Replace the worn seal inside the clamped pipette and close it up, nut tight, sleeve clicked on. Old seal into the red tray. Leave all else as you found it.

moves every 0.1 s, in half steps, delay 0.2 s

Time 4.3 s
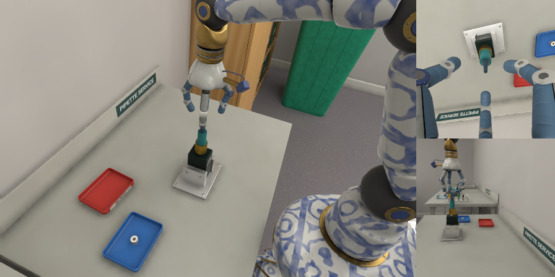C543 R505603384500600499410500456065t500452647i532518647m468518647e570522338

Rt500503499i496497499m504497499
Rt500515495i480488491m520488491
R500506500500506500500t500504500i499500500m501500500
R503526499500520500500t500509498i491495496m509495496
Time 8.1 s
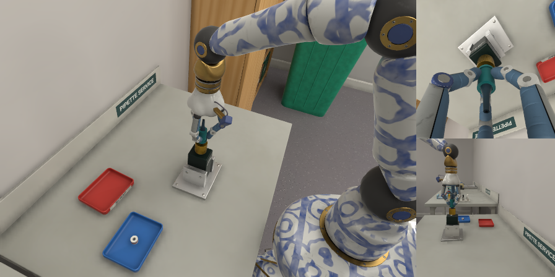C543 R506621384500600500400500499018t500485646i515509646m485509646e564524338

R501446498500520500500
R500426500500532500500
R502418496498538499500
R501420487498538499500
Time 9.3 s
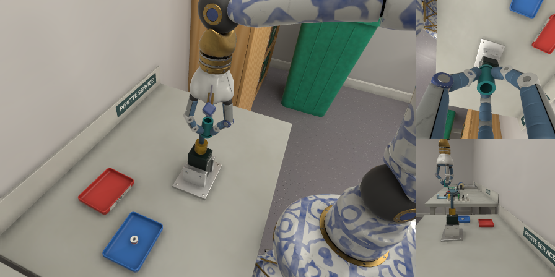C543 R507598361500600501420499560018t500485646i515509646m485509646e581518330

R501592474497538501500
R500600489500538500500i470481476m532482475e456510485
R499602497500538500500
R500602500499538502500
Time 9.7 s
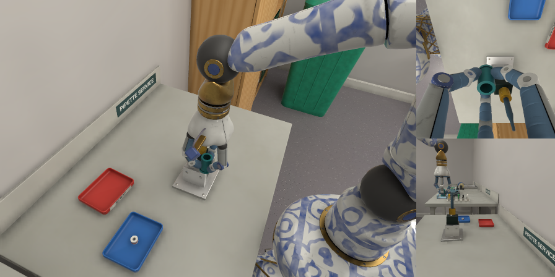C543 R508614350500600500441500581018t500485646i515509646m485509646e579518328

R501602503499538502500
R499602502499538502500
R499596502500538500500
R500586500500538500500
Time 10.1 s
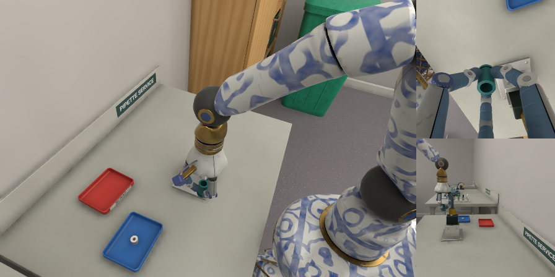C543 R508635349500600500464500593018t500484646i516508646m486509646e566522325

R500564500501538503500
R502540501501536503500i468483475m530480476
R502518501499522502500
R500506500t500523486i471485478m528482479
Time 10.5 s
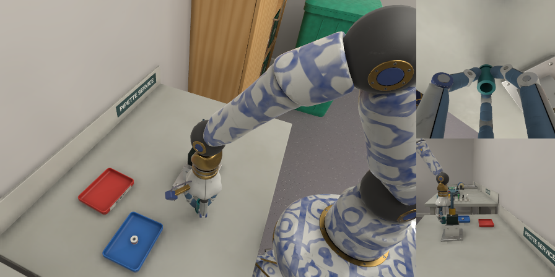C543 R508656349501600500496500600018t500484646i516508646m486510646e552530324

R500500500500500500500t500518490i477488485m522485485
hold
hold
Rt500517491i478489486m521486487
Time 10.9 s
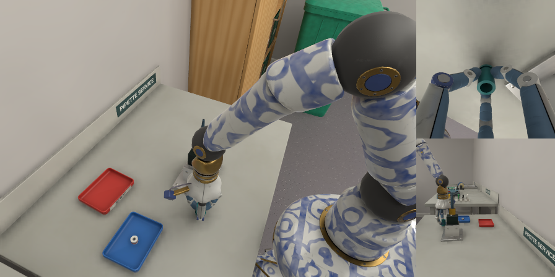C543 R508659349500600500506500600018t500484646i515508646m485509646e551531324

R500502500t500515492i480490488m518488489
R500506500t500514493i482491489m517489490
R500510500t500513494i484492491m516489491
R500510500t500512494i485492491m515490491
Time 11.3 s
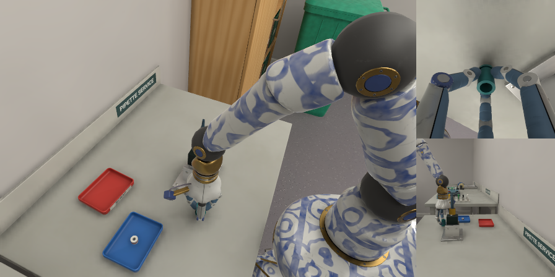C543 R508659349500600500506500600018t500484646i515508646m485509646e551531324

R500508500i485493492m514490492
R500508500m513491492
R500508500t500511495i486493493m513491493
R500506500
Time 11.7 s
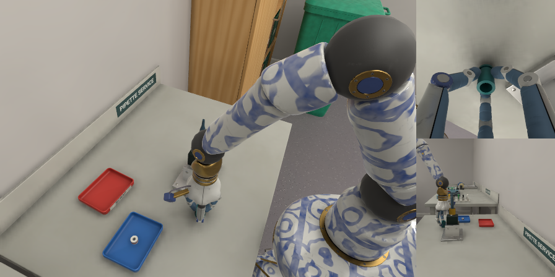C543 R508661349500600500506500600019t500484646i516509646m484509646e549532324

R500500500
Rt500512495i485492492m515490492
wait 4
Ri486492492m514490492
Rt500506498i493496497m507495497
Rt500499500i500500501m500500501
Ri501501500m499501500
Rt500499500m499501500
Rt500498499i501501499m498501499
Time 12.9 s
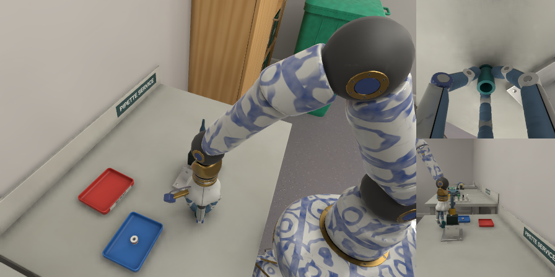C543 R508662349500600500506500600021t500482647i517509647m483509647e548533324

Rt500497500i503502500m497501500
Rt500493500i506504500m495503500
Ri505503500m496502500
Ri502501500
hold
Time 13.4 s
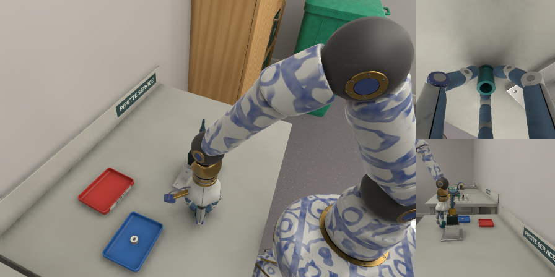C543 R508662349500600500506500600029t500478647i520512646m480511647e548533324

hold
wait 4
R500478500500516500500t500497500i503502500m498502500
R500452500500532500500t500496500i504502500m497503500
R501424498500538500500m497502500
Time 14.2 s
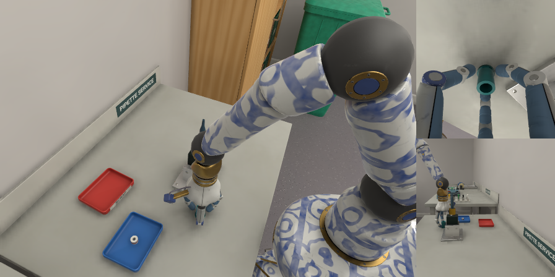C543 R508662349500600500508500600036t500474647i522513646m477512647e548533324

R500404500500538500500
R502392501500538500500
R502390501501540498500
R500390500499538497500
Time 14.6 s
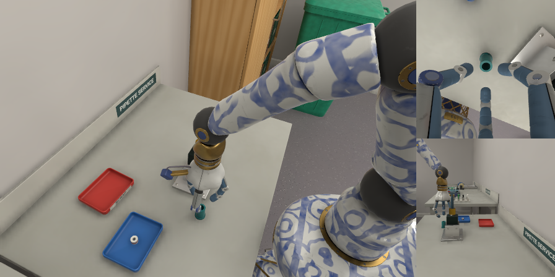C543 R508643349499600500535500594043t500470647i526515646m474515647e559526321

R500390500499538497500
R501390507501538498500
R501392518501538498500
R497406540498538499500
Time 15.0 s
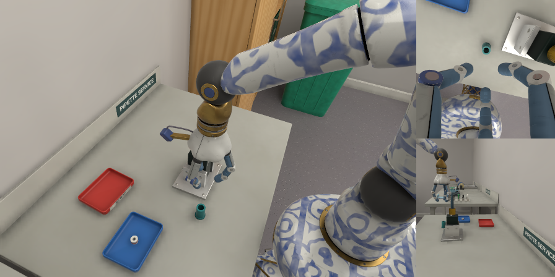C543 R508619349500600500561500579043t500470647i526515646m474515647e574520322

R494422563498538499500
R493448586501540498500
R492470602501540498500
R492488602500538500500
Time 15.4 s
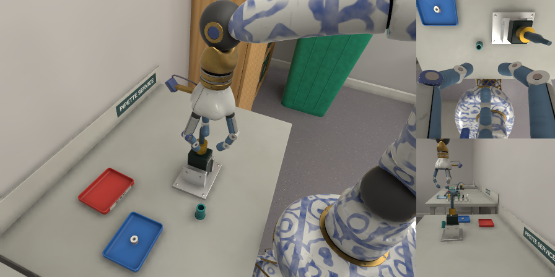C543 R507600360499600499581501558043t500470647i526515646m474515647e580518325

R495504592500538500500
R496532564503538499500
R496562538503538499500e453520497
R497586516502538501500e456522491
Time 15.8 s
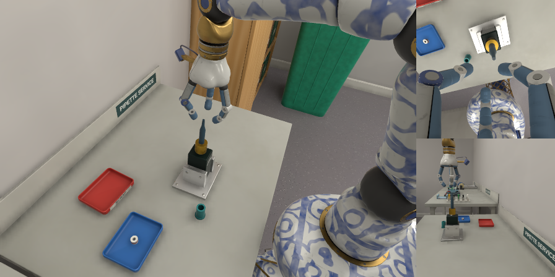C543 R506599381500600499595500532044t500470647i526515646m474515647e568522327

R500600504502538501500
R500592500500538500500
R501574498500538500500
R500552500502538501500
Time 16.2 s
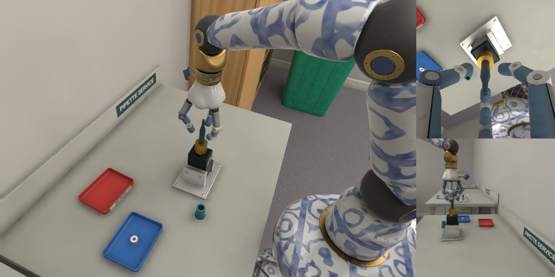C543 R506618384500600500600500503044t500470647i526515646m474515647e557527326

R500530500501540503500
R501514498499556502500
R500504500500572500500
R498500499501578498500
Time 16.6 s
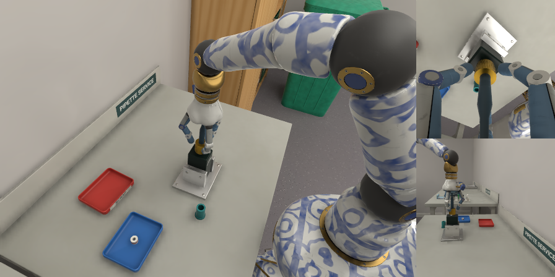C543 R506628384500600500596500471044t500470647i526515646m474515647e551531325

R500498500500572500500e475520472
R500500500500544500500
R500500500500516500500
hold
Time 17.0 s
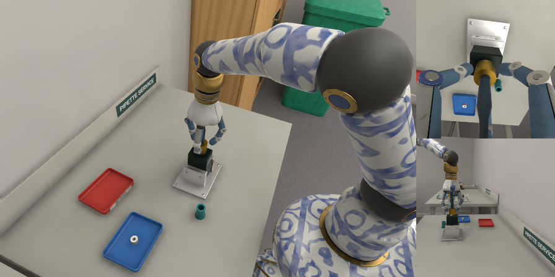C543 R506629384500600500568500426044t500470647i526515646m474515647e547534320

hold
R498502499
R497504501t500503500i498499500m503498500
R499504502t500506500i496498500m505497500
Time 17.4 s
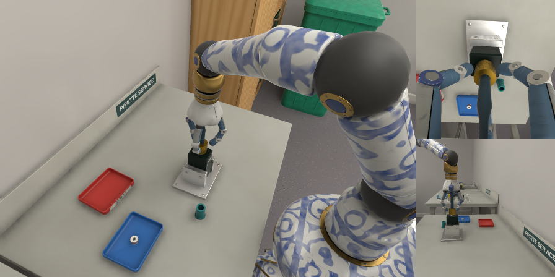C543 R506629384500600500565500424044t500470647i526515646m474515647e546535319

hold
Rt500506500i496498500m505497500
Rt500506500i496498500m505497500
Rt500501500m505497500
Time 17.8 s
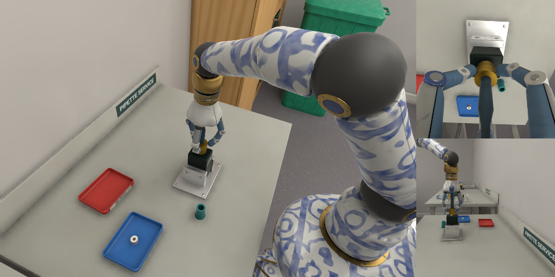C543 R505629384500600500565500424034t500476647i522513646m479512647e545535319

Rt500506498i495497498m506496497
Rt500516492i483490491m518490489
Rt500525487i473484483m528484481
Rt500526485i470483480m530482478
Rm530482479
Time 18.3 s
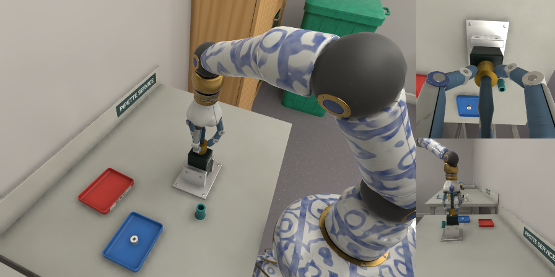C543 R505629384500600500565500424029t500478647i520512646m481511647e545535319

Rt500525486
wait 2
R502498501500492500500
R502498501500478500500
R502498501500462500500
R501498498500446500500t500522489i475484484m528484482
